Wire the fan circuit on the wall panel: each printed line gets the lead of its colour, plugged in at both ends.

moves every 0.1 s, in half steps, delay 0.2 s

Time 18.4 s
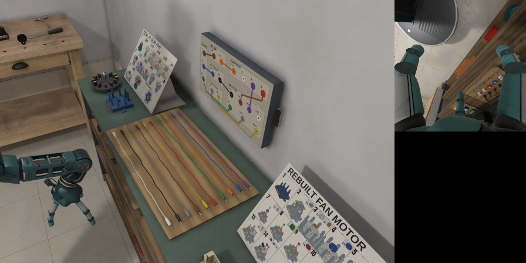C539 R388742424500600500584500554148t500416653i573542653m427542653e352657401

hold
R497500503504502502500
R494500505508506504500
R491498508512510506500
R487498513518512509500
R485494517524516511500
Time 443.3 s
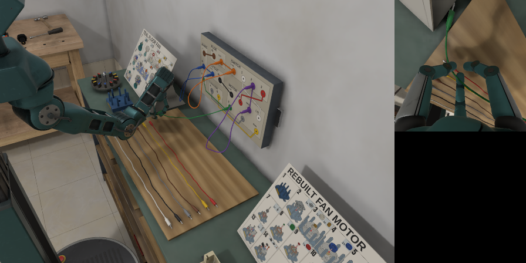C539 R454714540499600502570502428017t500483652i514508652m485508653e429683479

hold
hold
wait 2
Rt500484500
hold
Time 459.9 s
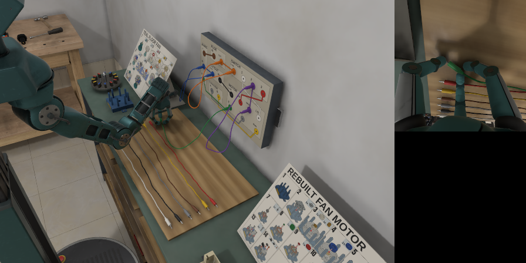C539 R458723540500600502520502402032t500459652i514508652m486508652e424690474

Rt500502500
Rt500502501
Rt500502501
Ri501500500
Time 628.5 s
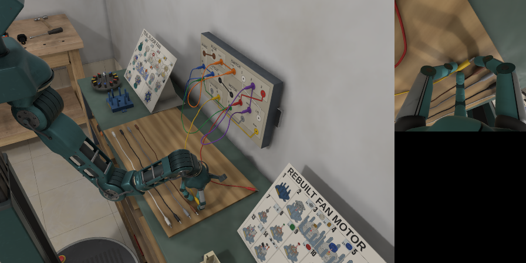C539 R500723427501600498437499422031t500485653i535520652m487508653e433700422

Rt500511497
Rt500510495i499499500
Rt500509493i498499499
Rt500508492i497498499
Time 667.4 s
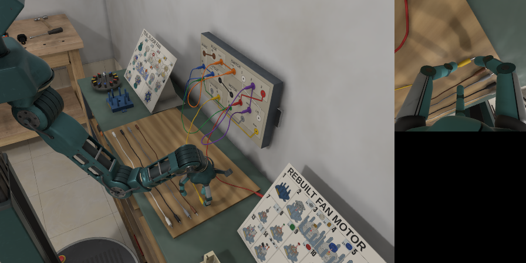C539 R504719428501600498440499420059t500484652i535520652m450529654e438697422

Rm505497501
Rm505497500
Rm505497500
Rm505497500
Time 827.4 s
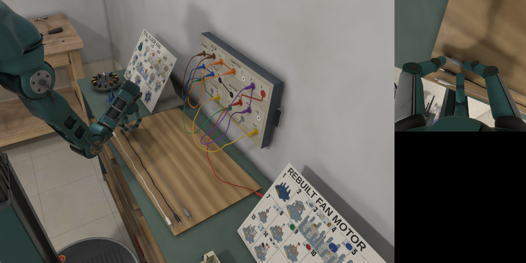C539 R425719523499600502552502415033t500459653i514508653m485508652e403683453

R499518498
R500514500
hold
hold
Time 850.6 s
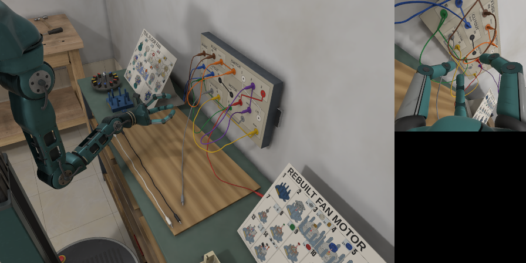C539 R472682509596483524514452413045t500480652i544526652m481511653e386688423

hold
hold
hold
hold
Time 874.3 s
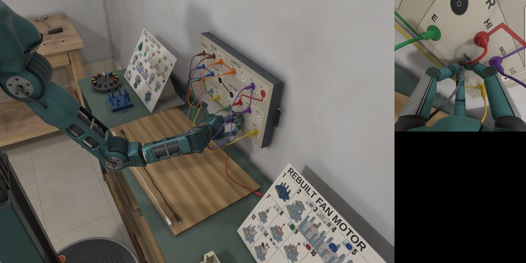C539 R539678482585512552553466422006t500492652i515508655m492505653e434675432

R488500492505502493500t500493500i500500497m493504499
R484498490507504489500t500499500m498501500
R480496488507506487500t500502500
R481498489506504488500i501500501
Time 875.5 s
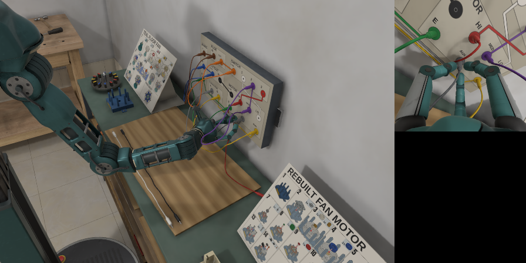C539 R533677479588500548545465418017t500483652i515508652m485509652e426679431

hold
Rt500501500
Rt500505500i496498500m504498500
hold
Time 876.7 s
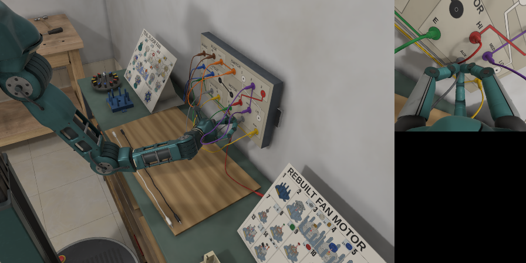C539 R534677479587500548546465418001t500491651i507504650m491505651e426679431

R528500516t500516491i482490488m519489487
R525502515
R528502516t500516491i482490488m520489487
Rt500517490i481489487m520488486
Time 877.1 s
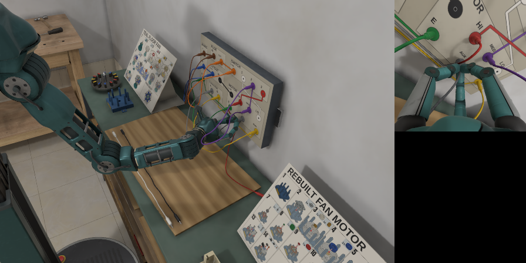C539 R535677480587500549546466418001t500491651i506504650m492505651e428678432

Ri481489486m521488485
hold
Rt500518490i480488486m522487485
Rt500519489i478488485m523487484
Rt500520488i478487483m524486482
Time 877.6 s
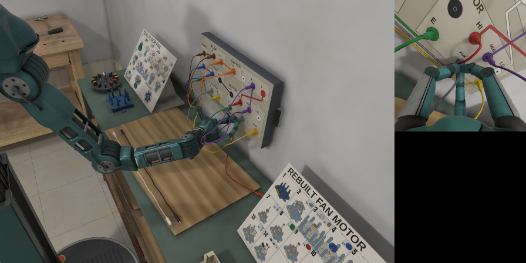C539 R535677480587500548546466418000t500491651i506504650m492505650e429678432

R525502515m524486483
R513502510
R501502502
R497502500500498500500
R496502498
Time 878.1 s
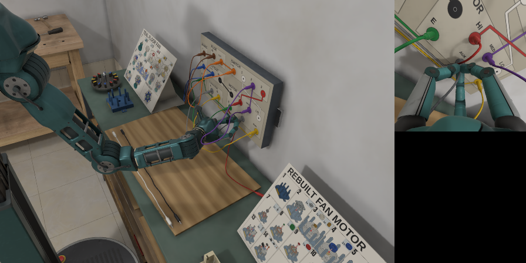C539 R535677480588500548545465418000t500492651i506504650m492505651e428678432

Rt500519489i479488485m523487483
Rt500516491i482490488m520489487
Ri482489487m520488486
hold
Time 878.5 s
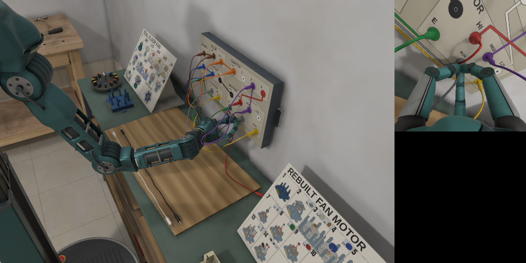C539 R535677480587500549546465418000t500491651i506504650m492505651e427679431

Rt500515491i483490488m518489487
Rt500514492i484491489m517490488
Ri485491490m517490489
Rt500509495i490494494m512493493
Rt500501499i498499499m503498498
Rt500496501i505503502m497502501
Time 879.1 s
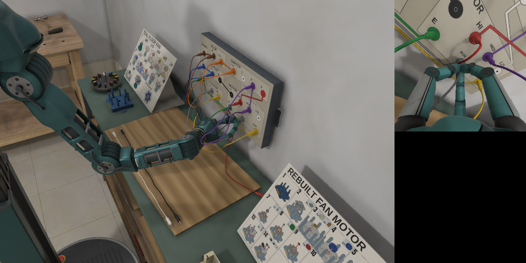C539 R535677480587500549546465418001t500491652i507504651m492505651e427679431

Rt500495501i505503502m496502501
R497500500i505503502
Rt500498500i503501501
R499500498
R497500497
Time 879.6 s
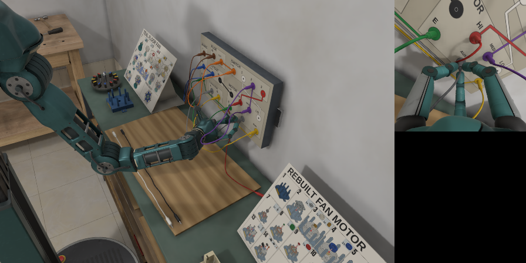C539 R534677480587500549546465418011t500486653i512507653m488507652e427679431

R495500497
R491498495i499500500
R480500488
R466500481
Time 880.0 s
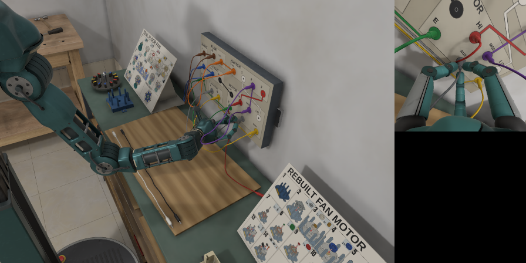C539 R533677479587500549546465418012t500486653i513507653m488507653e426679431

R450500471
R437498461
R425500455
R417500451
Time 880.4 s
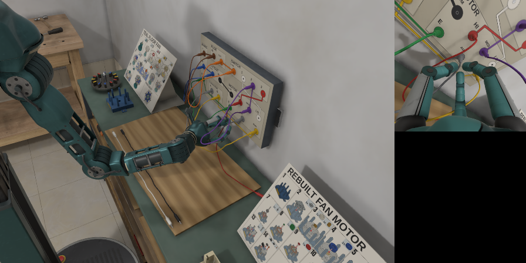C539 R525677475587500549546465418012t500486653i512507653m488507653e420682429

R417500451
R418500456501500502500
R419502476500496513500
R416506498499492527500
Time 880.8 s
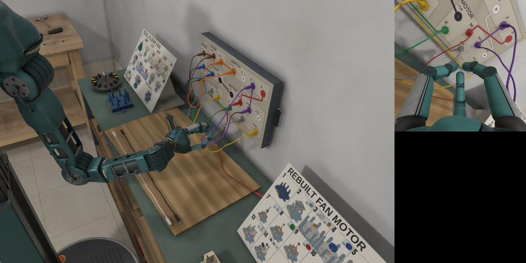C539 R508677465587500549546465418012t500486653i512507653m488507653e404687427

R422506515499490534500
R427508521499490537500
R435506524496490537500
R439506526493490536500
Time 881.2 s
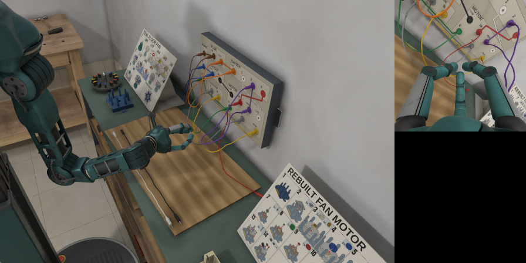C539 R490678465583517553556475421012t500486653i512507653m488507653e392688427

R443506528493492536500
R445508527492492538500
R446508528489494537500
R449508529489494537500
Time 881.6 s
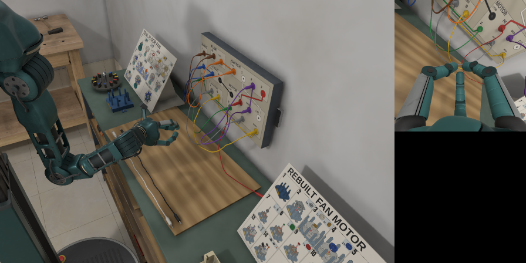C539 R477680471572540557565489425012t500486653i512507653m488507653e390688428

R448510532488496536500
R450510533485498535500
R450510533485498535500
R450510533484500534500
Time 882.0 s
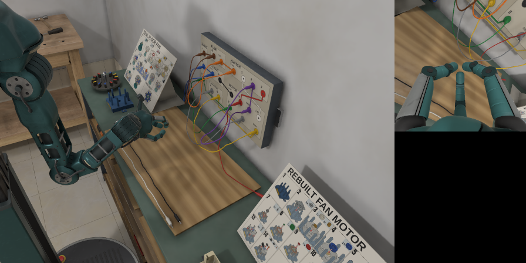C539 R466683478557562555569501428012t500486653i512507653m488507653e393688428

R449512536481502534500
R449514536480502532500
R449516539480504532500
R447518540477504532500
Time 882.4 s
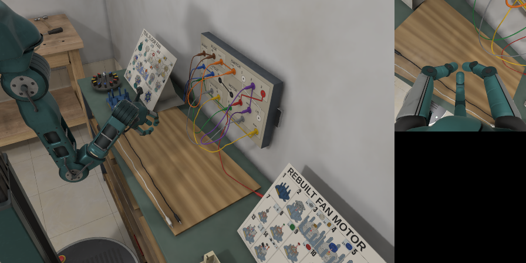C539 R455686485539580545567509426012t500486653i512507653m488507653e398687431

R446520544476506530500
R444522545476508527500
R441526548476510527500
R439530552475512526500
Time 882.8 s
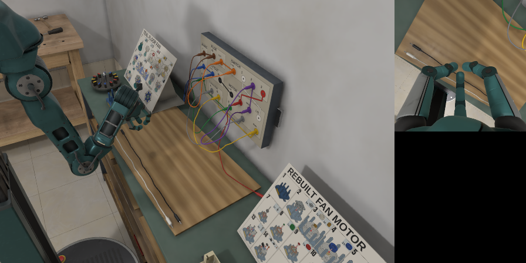C539 R443690494521593529562510422012t500486653i512507653m488507653e403686437

R434538558473512524500
R432544563475512520500
R435552563481512515500
R440560559488508510500
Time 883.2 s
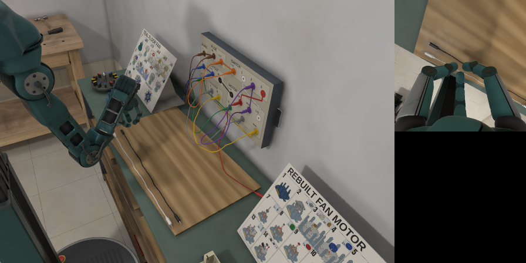C539 R430698505505599510553506416012t500486653i512507653m488507653e404685445

R452564549494504505500
R468562536
R482552522
R492540512
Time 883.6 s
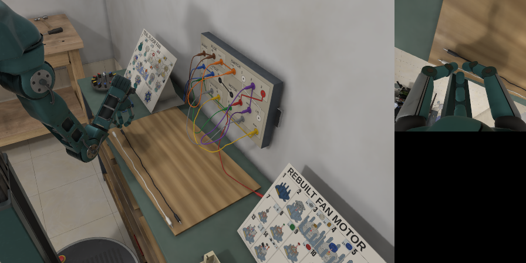C539 R419710517499600500549501413012t500486653i512507653m488507653e401684450

R498522504
R500508500
hold
hold
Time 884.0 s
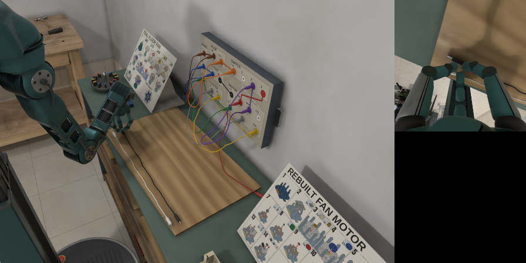C539 R417717519499600501549501413012t500486653i512507653m488507653e399685448

Rt500486500i502501500m499501500
hold
Rt500485500
Rt500484500
hold
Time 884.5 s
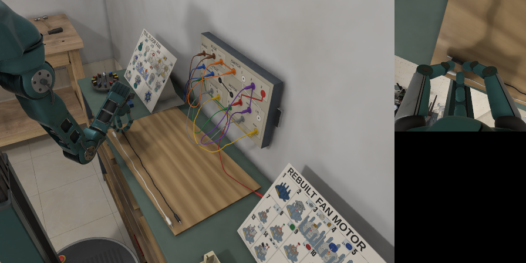C539 R417717519499600501549502413020t500476653i513507653m487508653e399685448

hold
hold
hold
hold
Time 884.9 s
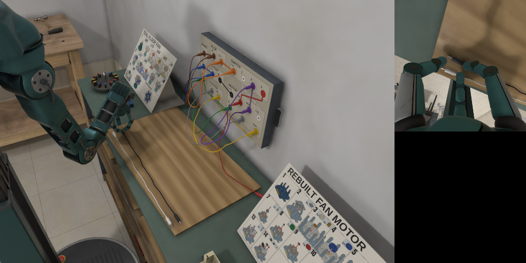C539 R417717519499600502549502413031t500460653i514508653m487508653e399685448

R504510499500496500500
R507520499500492500500
R506524501
R503522500
R500518500
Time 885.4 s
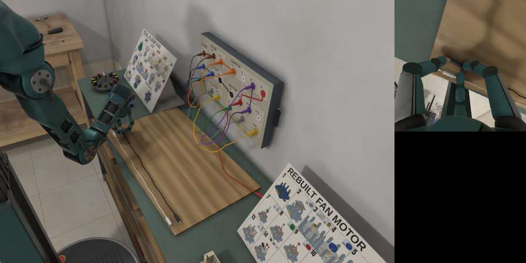C539 R418720519499600501552502414031t500460653i514508653m487508653e399685448

R499514498
hold
hold
R500504500t500500499
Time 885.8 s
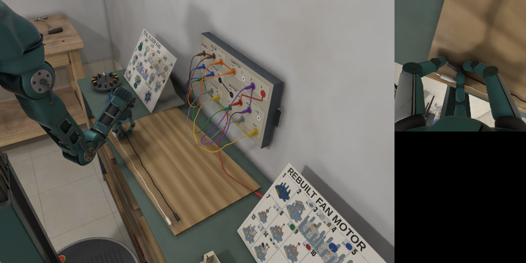C539 R418723519499600502552502415031t500459653i514508653m487508653e398685447

hold
Rt500501499i501500499m499501500
hold
Rt500501500i498499500m502499500
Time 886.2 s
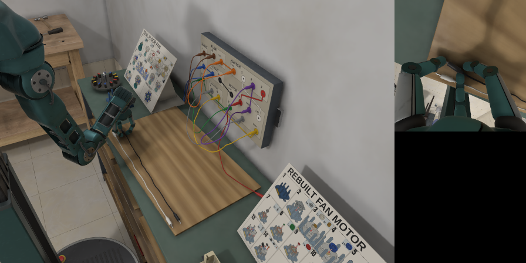C539 R418723519499600502552502415031t500459652i514508653m487508652e398685447

Rt500501501i493496500m508495500
Rt500501502
Rt500501502i492495500
Ri495497500
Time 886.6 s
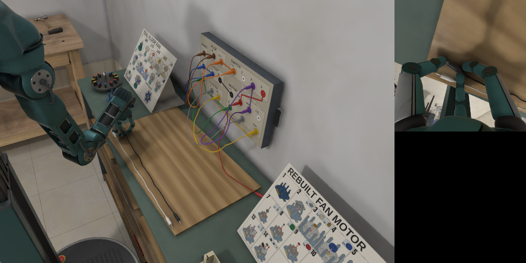C539 R418723519499600501552502415027t500460652i511506652m489506653e398685447

Ri494497499
Rt500500499i494497498
Rt500500498i494496497
Rt500500496i494497495
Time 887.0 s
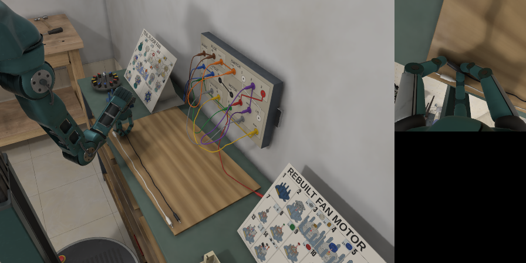C539 R418723519499600502552502415023t500460654i508504654m491505654e398685447

Ri497498496
Ri500500497
Rt500501500i501501500
Rt500500502i501501501
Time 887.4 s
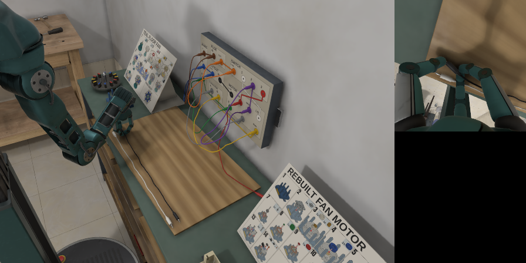C539 R418723519499600502552502415020t500460650i505503651m493504653e398685447

hold
Rt500500503i500500501
Rt500501503
Rt500501503
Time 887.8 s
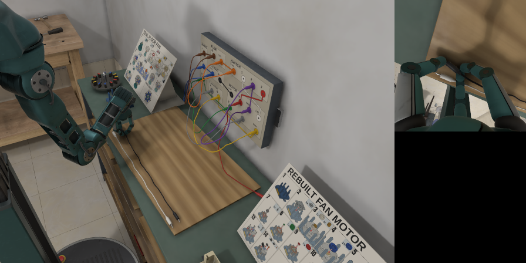C539 R418723519499600502552502415022t500460652i508505652m493504653e398685447

Rt500501502
R500504497503498503500t500501500
R502502496514498511500t500500498m504498499
R502500496521500514500t500498496m505497499
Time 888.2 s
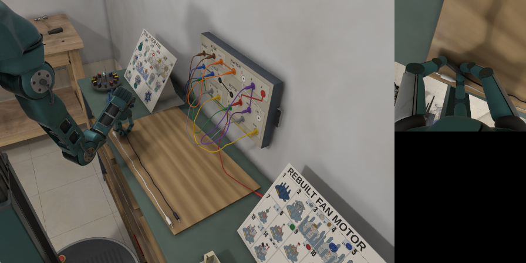C539 R418723519499600503552503415021t500461654i508505653m493504653e399685447

R500500497515502509500t500497495
R500500500
Rt500499500
Rt500501503m502499499
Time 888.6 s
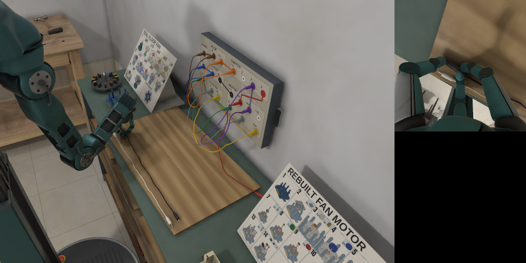C539 R418723519492599514551516416022t500459650i508505653m495503653e398686442

hold
Ri499499499
hold
R500500500501500502500t500501500i497499500m499500500
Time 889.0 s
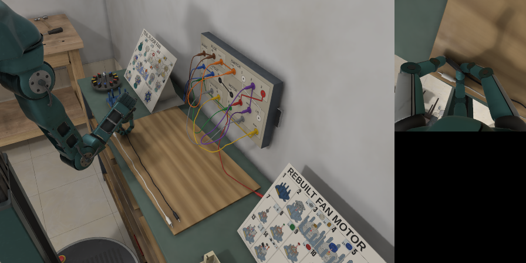C539 R418723519492599513551516416019t500459652i508504653m497502653e398686442

R502498499512498508500t500504500i496498500
R500498497524498517500
R502496496531500519500t500504500
R502496496532500520500t500504501
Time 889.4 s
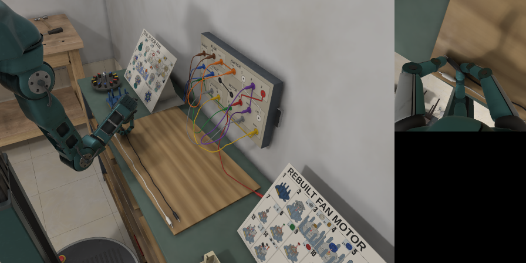C539 R418722519488597519551522417018t500461652i507504654m495503653e398686442

R502498496532500520500t500504500
R502498499533500522500t500505500
R500498500532500520500t500506500
R502498499532500520500t500505500
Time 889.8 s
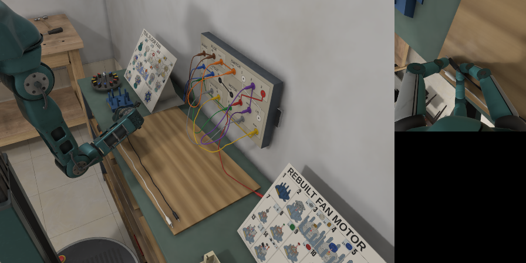C539 R418722519475588541546548426015t500466653i506503654m495503653e396687435

R500500497530500522500t500505500
R500500497530500522500t500505500
R500500500532500520500t500505500
R500500500532500520500t500505500
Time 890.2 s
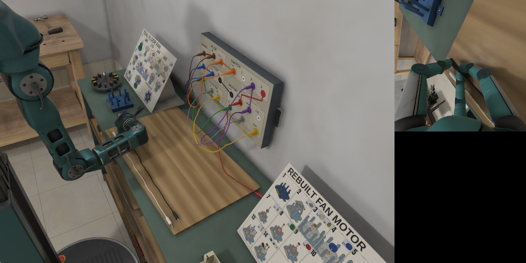C539 R418721519463571560537570440010t500473652i506503654m495503653e394688433

R500500500521500514500t500505500
Rt500505500
R500500500t500502499i496498498m504498498
Rt500505497i490494494m509495494
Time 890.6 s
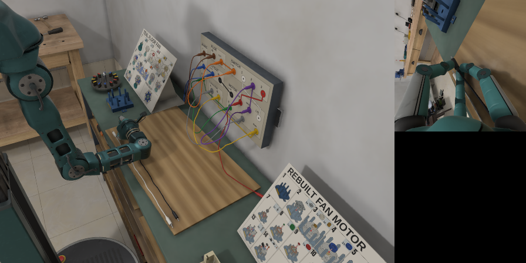C539 R418720519456554572529584454008t500478653i507504654m494504654e396687433

Rt500509496i485491491m514492491
Rt500510496i483490489m516491490
hold
hold
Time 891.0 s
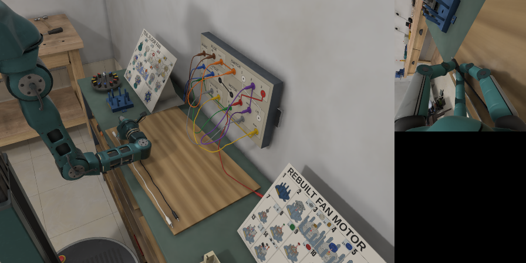C539 R418720519456554572529584454005t500481652i506503654m495503653e396687433

R499492498t500509496
R495484497
R492474496
R491468495
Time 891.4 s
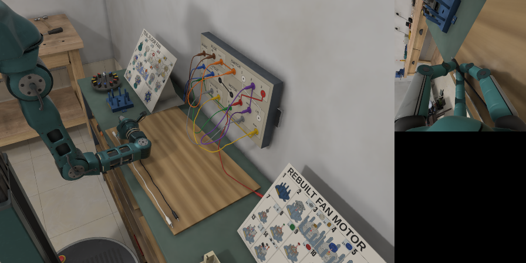C539 R417719519456554572529584454005t500481652i506503654m495503653e396687433

R493476495
hold
hold
hold
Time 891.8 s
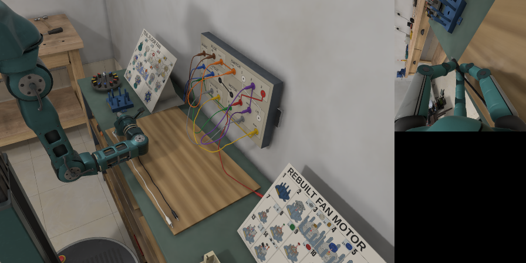C539 R416714518456555572529584454005t500481652i506503654m495503653e393688431

hold
R503484507
R507464512
R517444515
R524430514496502498500
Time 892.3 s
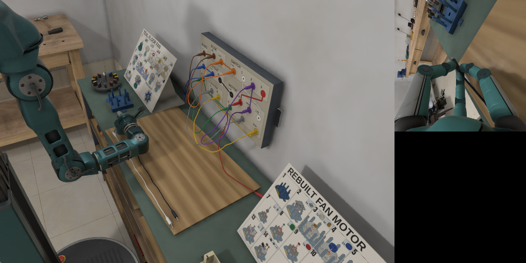C539 R416712519456554572529584454005t500481652i506503654m495503653e393688431

R532426510487508493500
R535428505477512488500
R534436498473516483500
R535444495472520481500
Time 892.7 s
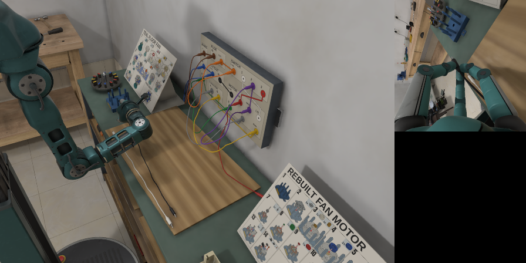C539 R422698521460561569530580447005t500481652i506503654m495503653e397687433

R533452494475522482500
R533458494476522480500
R534462491478524479500
R532464489480526478500
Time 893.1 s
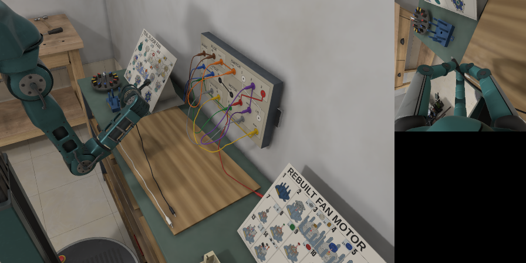C539 R430687520479577560530564429005t500481652i506503654m495503653e401686437

R532466489482526478500
R532470489485526476500
R534474488488526476500
R534474488490528475500
